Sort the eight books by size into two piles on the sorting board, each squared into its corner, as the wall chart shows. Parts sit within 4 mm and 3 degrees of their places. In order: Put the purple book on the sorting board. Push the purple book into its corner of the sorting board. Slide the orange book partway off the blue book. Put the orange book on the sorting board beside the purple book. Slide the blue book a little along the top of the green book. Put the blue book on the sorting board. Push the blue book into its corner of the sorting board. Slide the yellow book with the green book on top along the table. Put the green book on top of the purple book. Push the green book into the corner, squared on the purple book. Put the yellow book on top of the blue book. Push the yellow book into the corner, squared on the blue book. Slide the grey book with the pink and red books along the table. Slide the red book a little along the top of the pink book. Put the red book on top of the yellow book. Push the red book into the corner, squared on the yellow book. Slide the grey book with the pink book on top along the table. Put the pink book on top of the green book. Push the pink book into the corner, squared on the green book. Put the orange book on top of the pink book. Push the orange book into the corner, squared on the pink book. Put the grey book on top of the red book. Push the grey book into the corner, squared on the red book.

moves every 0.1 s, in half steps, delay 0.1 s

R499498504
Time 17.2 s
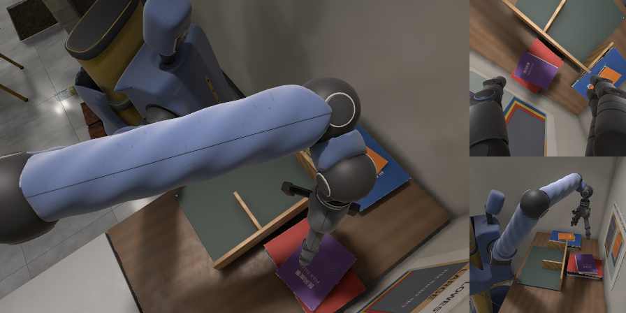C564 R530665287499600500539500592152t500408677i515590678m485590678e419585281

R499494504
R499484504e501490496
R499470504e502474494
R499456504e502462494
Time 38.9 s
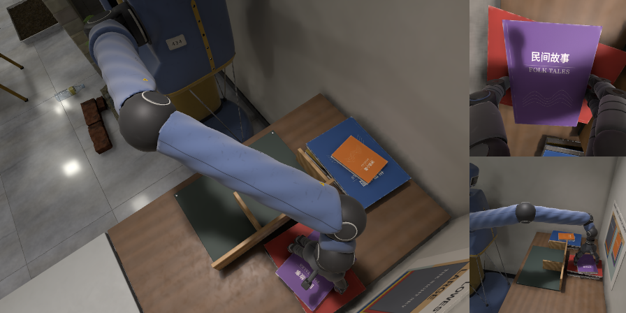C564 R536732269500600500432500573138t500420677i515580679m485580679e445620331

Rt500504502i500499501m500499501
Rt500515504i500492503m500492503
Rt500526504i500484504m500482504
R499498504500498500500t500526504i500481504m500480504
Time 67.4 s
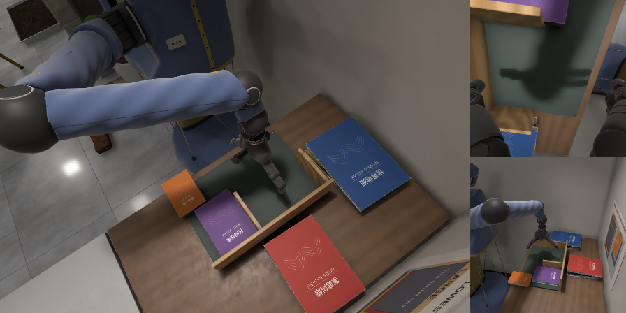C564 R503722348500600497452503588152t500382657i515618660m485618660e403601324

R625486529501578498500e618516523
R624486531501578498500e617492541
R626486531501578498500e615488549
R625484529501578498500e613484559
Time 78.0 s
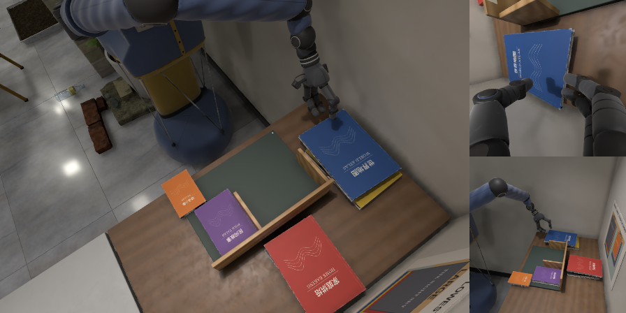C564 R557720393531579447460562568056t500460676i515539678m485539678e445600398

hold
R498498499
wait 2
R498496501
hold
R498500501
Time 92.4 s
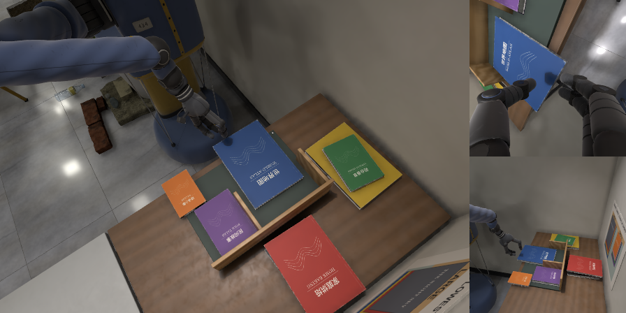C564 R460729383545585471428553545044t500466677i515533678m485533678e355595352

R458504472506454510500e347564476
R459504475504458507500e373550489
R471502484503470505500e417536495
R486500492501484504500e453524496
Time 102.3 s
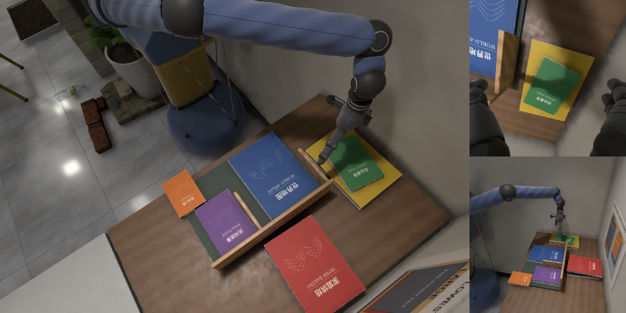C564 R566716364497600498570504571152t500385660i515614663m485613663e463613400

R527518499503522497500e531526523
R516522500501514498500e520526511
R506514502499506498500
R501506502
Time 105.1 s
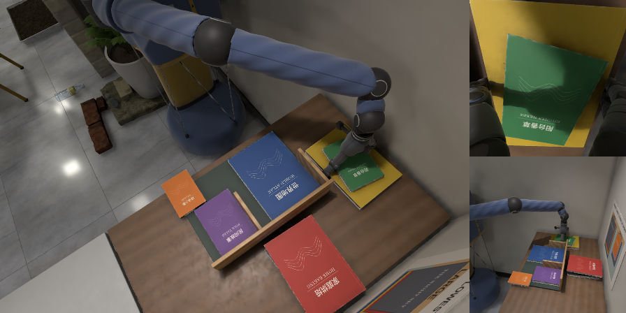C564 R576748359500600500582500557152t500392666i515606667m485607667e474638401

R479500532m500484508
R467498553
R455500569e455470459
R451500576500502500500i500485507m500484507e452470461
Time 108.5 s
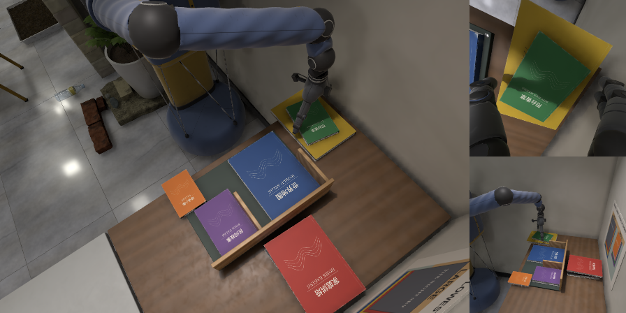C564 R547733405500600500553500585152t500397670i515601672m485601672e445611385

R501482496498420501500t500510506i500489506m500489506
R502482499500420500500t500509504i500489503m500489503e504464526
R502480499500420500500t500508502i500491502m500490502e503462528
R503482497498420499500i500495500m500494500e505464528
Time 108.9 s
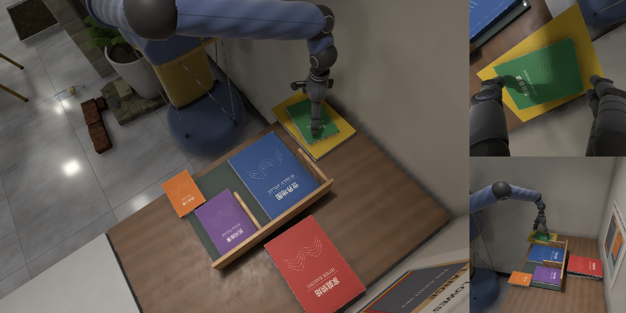C564 R548730403500600500494500600152t500409677i515587678m485587678e446603390

R503482497498420499500t500505500i500498500e505466528
R503482497500420500500t500501502i500494501m500495501e505466528
R501482496500420500500t500499500i500499500m500499500
R501482496500420500500t500504501i500496501m500496501
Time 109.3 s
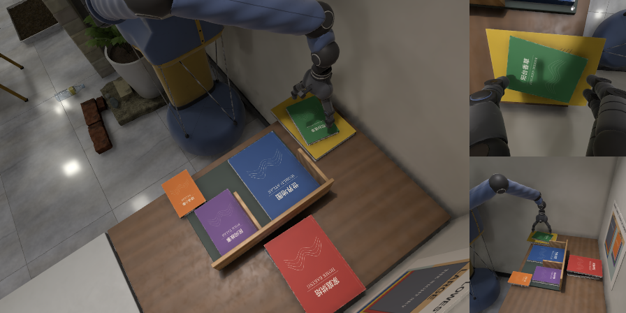C564 R548726402500600500432500573145t500413678i515581679m485581679e446592398

R503482497500418500500t500514502i500492502m500491502
R503480497498420499500t500501499i500502500m500502500
R503480497498420499500i500504499m500504499e508466539
R502482499500420500500e509472537
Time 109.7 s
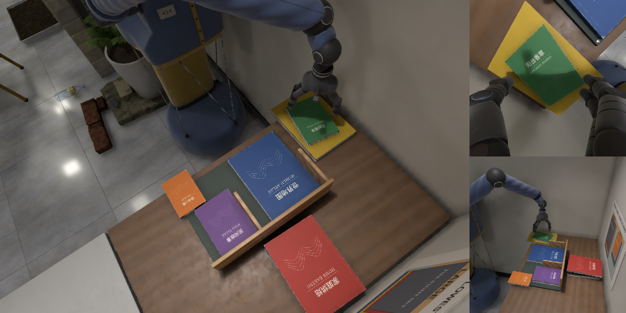C564 R549723401500600500402500520139t500418678i515580679m485580679e447584406

R502482499500424500500e503494511
R503484497500430500500e498512485
R501488496500448500500e500512485
R500492500500468500500
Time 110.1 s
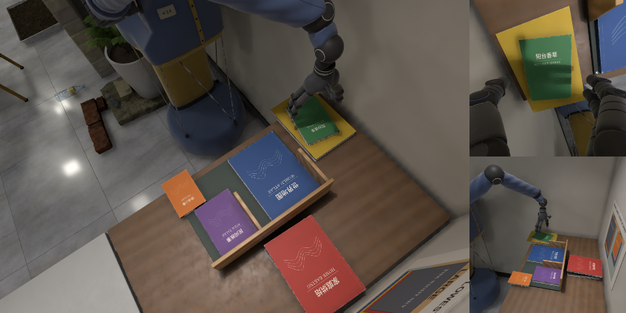C564 R549720400500600500405500470145t500415677i515583678m485583678e446583406

R499494504500484500500
hold
hold
hold
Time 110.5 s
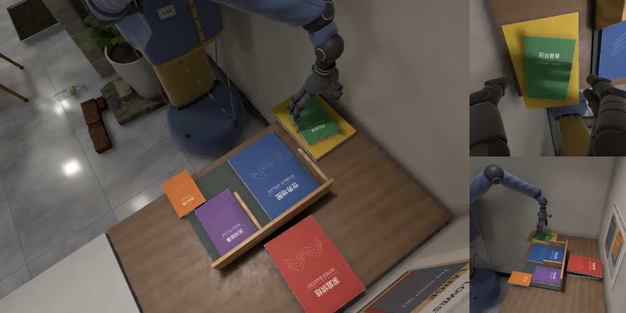C564 R549719400500600500407500463145t500415677i515583678m485583678e446582407

R499514502e507524483
R499530502498498499500e508542469
R498554501
R497570503500498500500
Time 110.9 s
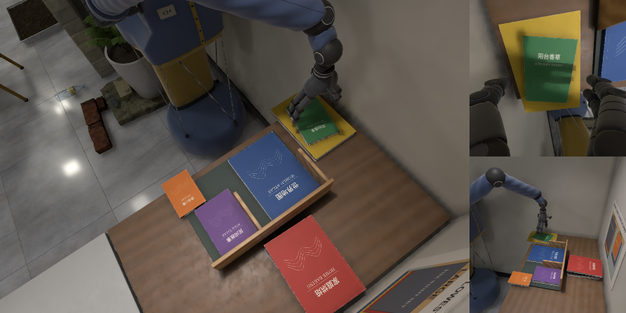C564 R549726400500600500407500462145t500415677i515583678m485583678e447588402

R497568503
R498554501t500505500i500497500m500496500
R485536496i500496500m500495500
R471520490t500505500i500496500
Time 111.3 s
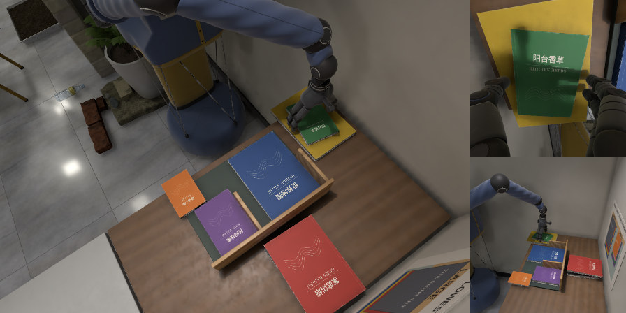C564 R547739399500600500408500462139t500419677i515581679m485580678e449595398

R458508485t500501500i500499500m500499500
R455502484t500509503i500494502m500494502
R466502487501500498500t500518504i500487503m500487503
R481504493502500494500t500523504i500484503m500483503
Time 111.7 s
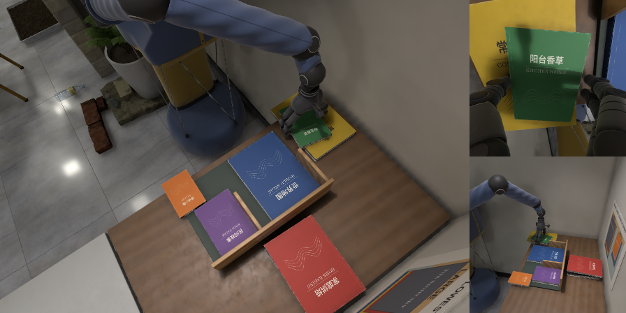C564 R540740396501600500408501462132t500422678i515577679m485576679e444595394

R494506500503500495500t500516502i500489502m500488502
R499508502503500495500t500512501i500493501m500492501
Rt500507500i500497500m500496500
R501506502t500508500i500496500m500494500
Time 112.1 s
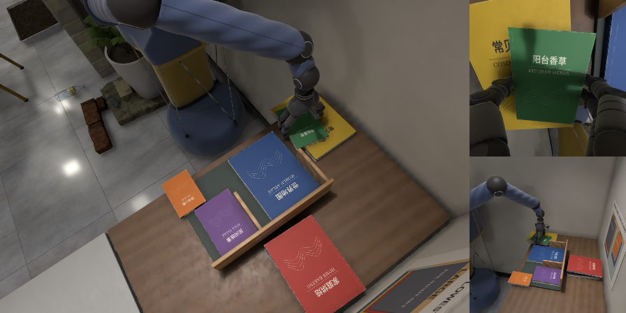C564 R538741396504600502408505462125t500426678i515573680m485573679e439595390

Rt500518501i500488501m500486501
Rt500523502i500483502m500482502
Rt500525501i500480501m500478501
Rt500527500i500480501
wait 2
R501486502
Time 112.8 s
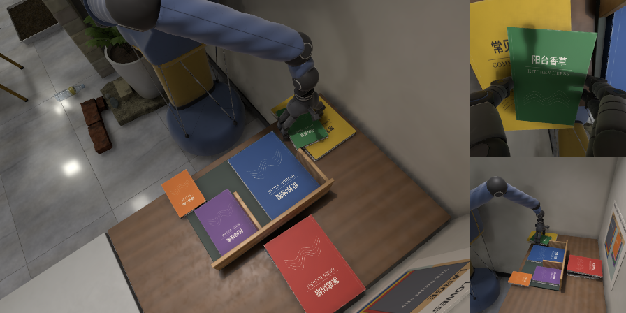C564 R538741396505600502408505462123t500427677i515572679m485572678e439596390

R501464502
R501428504e480460513
R496398501e472444521
R480394480500498500500e457444514
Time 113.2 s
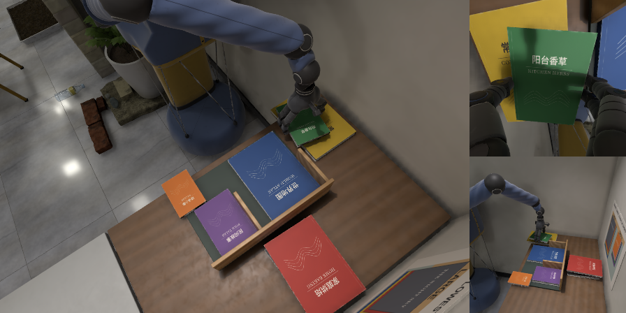C564 R538728395505600502408506462123t500427677i515572679m485572678e434587393

R462412457e444456500
R442448429500496500500e434482474
R428480413500494500500e427512448
R424494405e421536430
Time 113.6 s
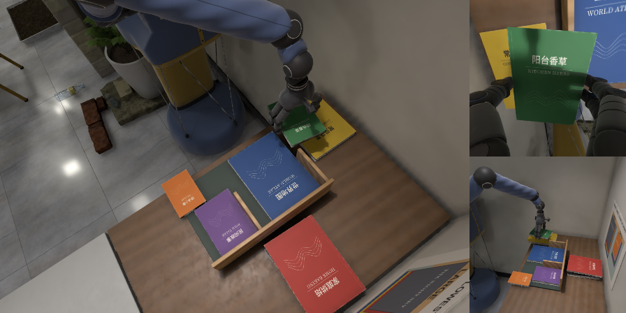C564 R526716381506600502409506459123t500427677i515572679m485572678e419582388

R422494405499496502500e422538434
R423494409499494502500e425540441
R423492409499494502500e426534452
R421492409498494501500e427538454
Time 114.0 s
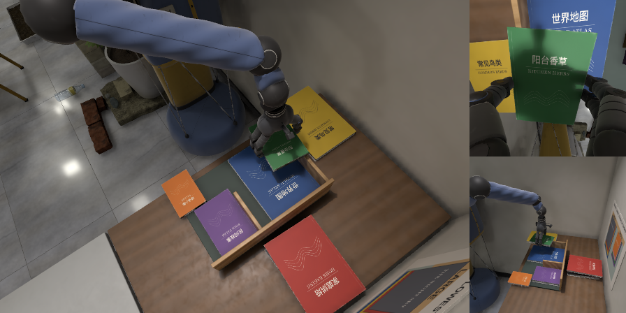C564 R511716363506600503411506456123t500427677i515572679m485572678e405588377

R421494407498496501500e430536459
R423496407499496502500e434542460
R421494407499494502500e440532470
R421494409e439536472
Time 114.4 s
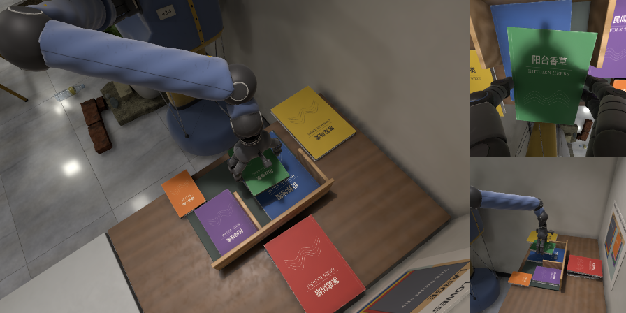C564 R494715343505600503412506452123t500427677i515572679m485572678e388595368

R423492409498496501500e443534475
R423494409498494501500e453524483
R423492407498494501500e463510492
R423494407499496502500e468508496
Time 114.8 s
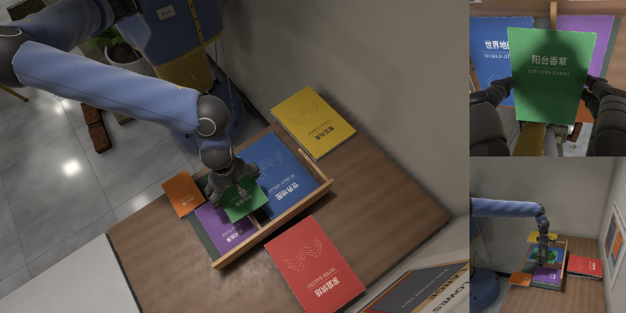C564 R474715320505600503415506448123t500427677i515573679m485572678e372601363

R424498410500496500500e475510493
R438524428498496501500e478538482
R456550449498498501500e483562471
R478556474
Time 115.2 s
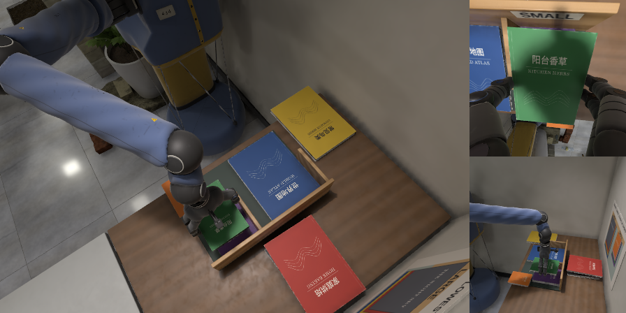C564 R460721303505600504416506446123t500427677i515573679m485572678e366608360

R494538492
R501516504
hold
R501496504
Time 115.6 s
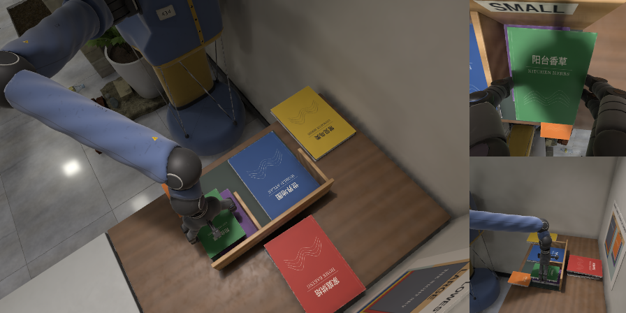C564 R459727302505600503416506446123t500427677i515573679m485572678e365611358

hold
hold
hold
hold
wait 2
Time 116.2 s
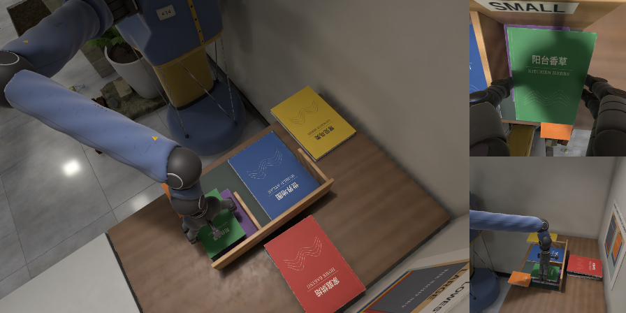C564 R459727302505600503416506446123t500427677i515573679m485572678e365611358

R501494504
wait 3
R499508502
R501522502
R502538501
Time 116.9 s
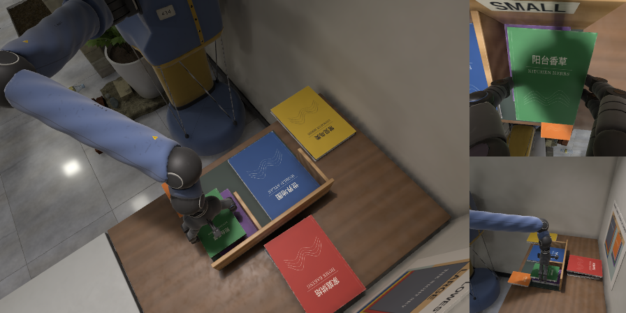C564 R459728302505600503416506446123t500427677i515573679m485572678e365612358

R504544499
R508532494
R509514490e513532489
R509500488e513532489
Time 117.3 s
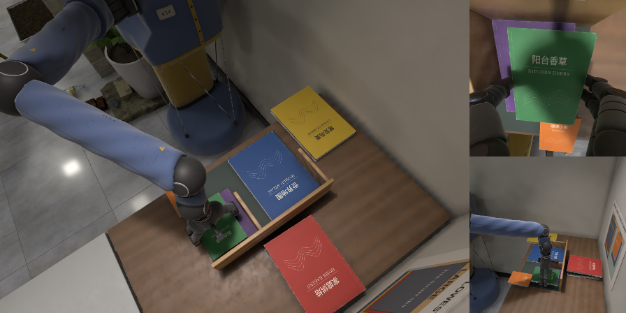C564 R460737301504600503416506446123t500427677i515573679m485572678e368618356

R509500490t500520502i500486502m500484502e513528491
R505498495t500507501i500495501m500495501
Rt500499500i500501500m500501500
Rt500498500i500502500m500502500
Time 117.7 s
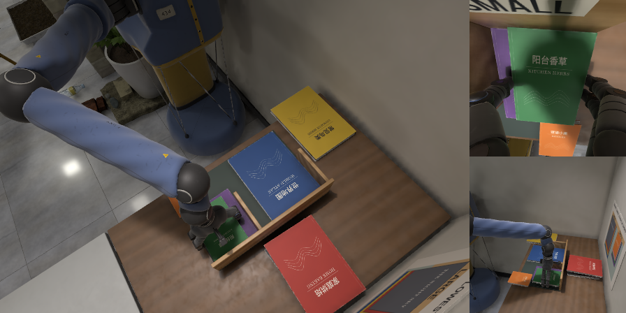C564 R462738299505600503416506446125t500426677i515573679m485573678e369621355

Rt500497500i500503500m500503500
Rt500496500i500504500m500504500
R501496502t500494500i500506500m500505500
Ri500503500
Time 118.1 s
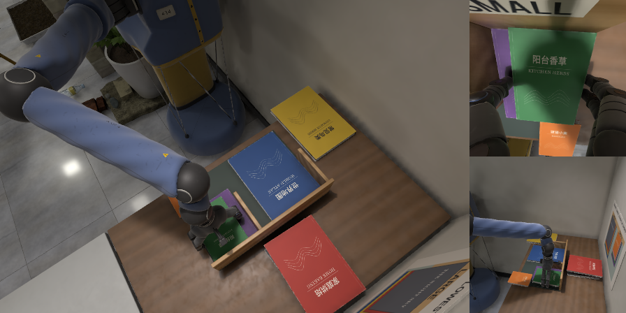C564 R462738299505600503416506446133t500422677i515577679m485577678e369621355

hold
hold
R499494502
R497482503501500496500i500500499
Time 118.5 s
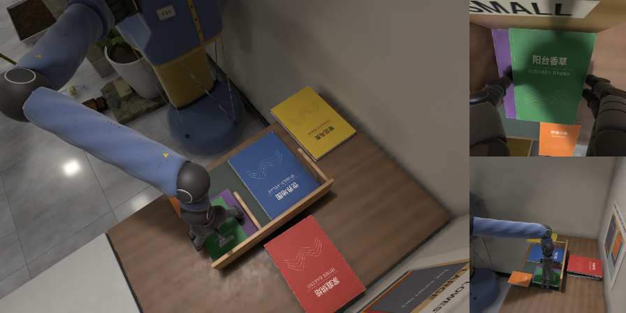C564 R462738299505600503416506446140t500418677i515580679m485580678e369621355

R495470505504500491500
R495462505510500486500
R500462506513498481500
R505470505514500477500
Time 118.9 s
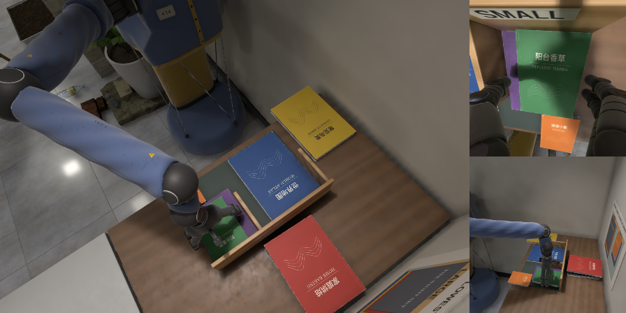C564 R461731299515598509418517446140t500418677i515580678m485580678e361621355

R508478508514500477500
R518482511513500481500
R525486515512500485500
R531490516507500487500
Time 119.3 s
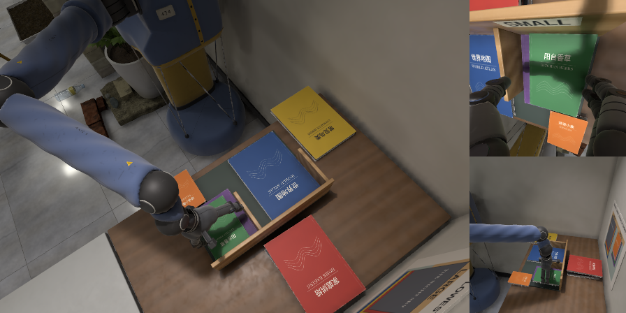C564 R465728301528594519421534449140t500418677i515580678m485581678e354625354

R527492515504500493500
R521494514i500500501
R516498510
R509498506501500498500m500498501
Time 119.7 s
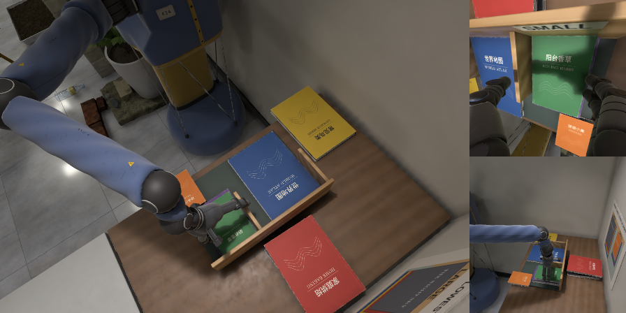C564 R470727303531593520422537450141t500418677i515581678m485582678e355626353

R505498505
Ri500499500m500497501
Ri500498500
R499498502m500496501
R489496495
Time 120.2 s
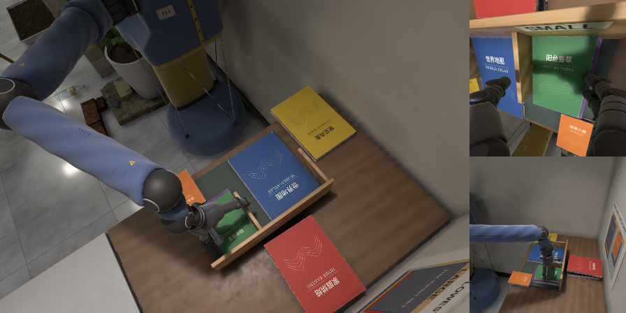C564 R470727303531593520422537450141t500418677i515581678m485581678e355626353

R480486491
R479456501501502498500m500499500
R489430520501508498500t500504500i500496500m500497500
R517442560501520496500t500512500i500488500m500490499
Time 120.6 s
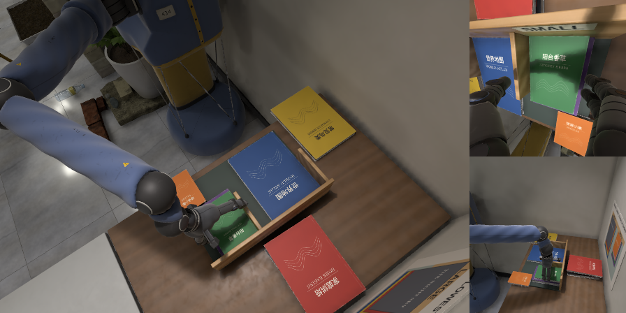C564 R467721303532593520422538451139t500418677i515580678m485578679e350624355

R544476599503532495500i500488500m500490500
R555502614503538495500t500509500i500488500m500490500e455532498
R556510616504540493500t500505500i500488500m500489500e466532497
R559512621504540491500t500505500i500488500m500489500e474534495
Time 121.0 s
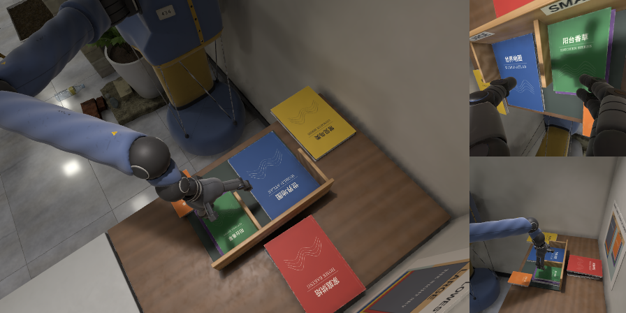C564 R476717322539591512413541471114t500430677i515566678m485567678e341628355

R558510619503540490500t500505500i500488500m500489500
R558512619503540490500t500507500i500488500m500489500
R559512621503538490500t500508500i500488500m500489500
R557512621500538492500t500509500i500488500m500488500e544506491
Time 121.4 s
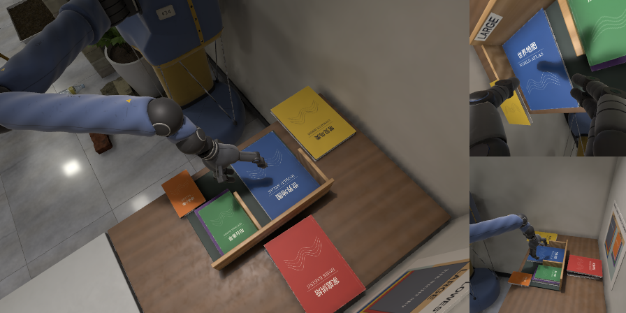C564 R489720347546589500411546499094t500437677i515552678m485554678e342632354

R558512619500540492500t500509500i500489500m500488500e564494492
R558510619500540492500t500509500i500495500m500490500e584488493
R556512618500538494500t500509500i500495500m500495500e608482497
R553512611498536493500t500511500m500497500e624486502
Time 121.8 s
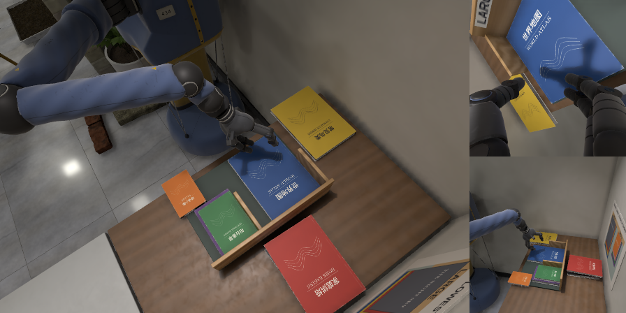C564 R501723372549586485418551525071t500447677i515541678m485541678e362629352

R551512604498534493500t500511500e635494507
R545510595497532495500t500505499i500494499m500493499e637490513
R543508588497528495500t500503500i500499500m500499500e638478526
R542508585499528498500t500502500e643468540
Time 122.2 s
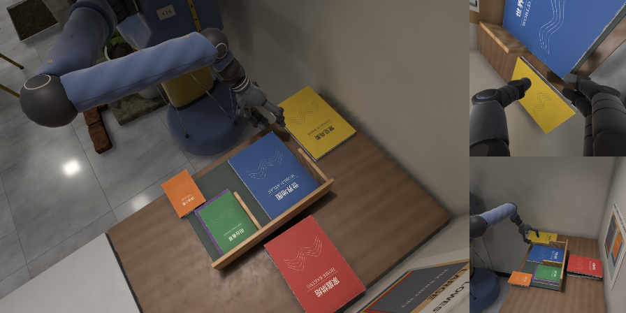C564 R511725390548583473427555541058t500458677i515538678m485539678e384626354

R538508582499528498500i500502500e644466550
R539506579497526497500i500502500e643468560
R537508578496526499500e643470571
R536508576496526499500e637476577
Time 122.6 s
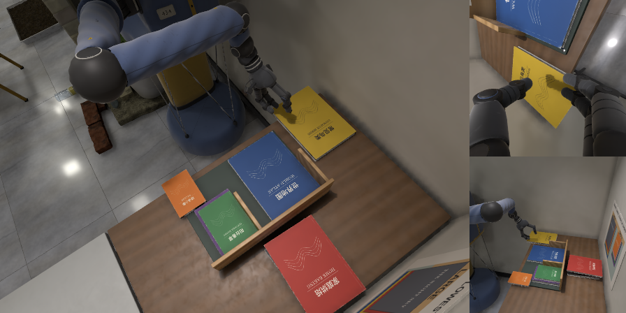C564 R520727409543581461440558555056t500459677i515538678m485538678e423617369

R536508574497526497500e629480584
R536508574497526497500e623476592
R531506564496520499500e599462594
R523502547496514499500e570450587
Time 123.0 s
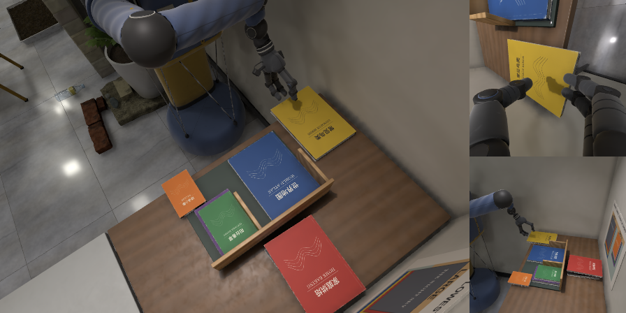C564 R528729424537580452453561564056t500460677i515539678m485538678e449610388

R511500528498510499500e538454562
R505500514e516468535
Re503484513
hold
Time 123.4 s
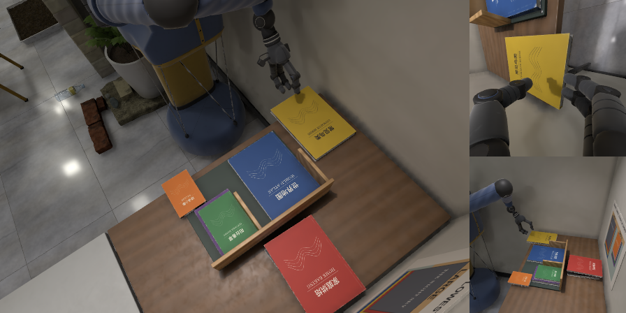C564 R531730429534579448457562566057t500460677i515539678m485538678e455602399

hold
hold
hold
hold
hold
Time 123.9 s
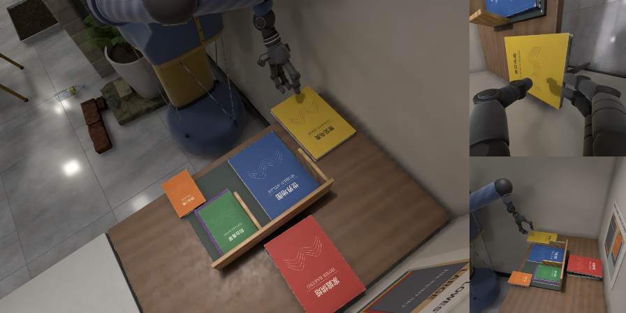C564 R531730429534579449457562566057t500460677i515539678m485538678e455602399

hold
R499500502
hold
R499498502
hold
R499504502t500497500i500503501m500504500e499500502
R502520501i500503501e509492515
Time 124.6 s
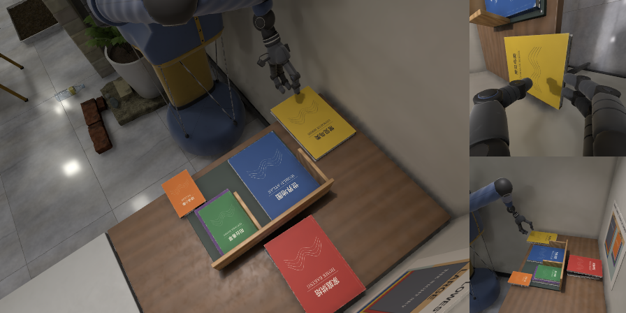C564 R531730429534579449457562566057t500460677i515539678m485538678e455602399

R502540499i500503500m500503500e519486530
R503558497e529486541
R506564491e528508526
R516546477e512524495
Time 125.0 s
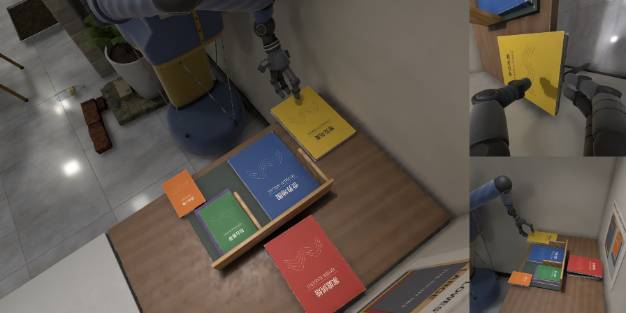C564 R531738428534579448457562566062t500457677i515542678m485542678e459599405

R524526465e496528474
R524508463e487518472
R518500472
R507496487
